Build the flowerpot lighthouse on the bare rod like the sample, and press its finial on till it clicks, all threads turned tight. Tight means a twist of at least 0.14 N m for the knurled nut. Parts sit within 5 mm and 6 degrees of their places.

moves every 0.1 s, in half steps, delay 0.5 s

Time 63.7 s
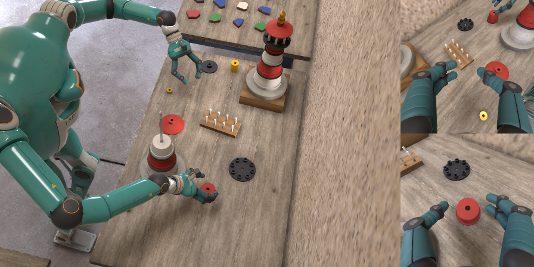C554 R523854453569563536545501411069t500456645i512543647m488542647e424791393 L509831559545566440414514451036t500527645i512473647m488474647e419811630

L534544592505484495500
R500504500500500502500 L533548589505484495500
L530550583505482495500
L526556572505484497500
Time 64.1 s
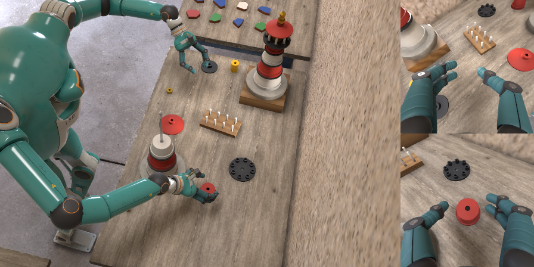C554 R523853453569563536545501411069t500456645i512543647m488542647e424790393 L516839581554566448421518441037t500527645i512473647m488474647e414811632

L518554548504490499500
R500500500 L511546528502494498500
L506526513
L502508502
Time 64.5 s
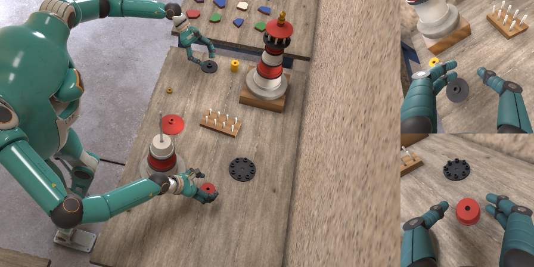C554 R524853453568564536545501411069t500456645i512543647m488542647e425790393 L523849600563566458430523432037t500527645i512473647m488474647e412813631

hold
hold
L500516502502498500500t500496500i500504500m500504500
L500534502t500489500i500512500m500512500e500518488
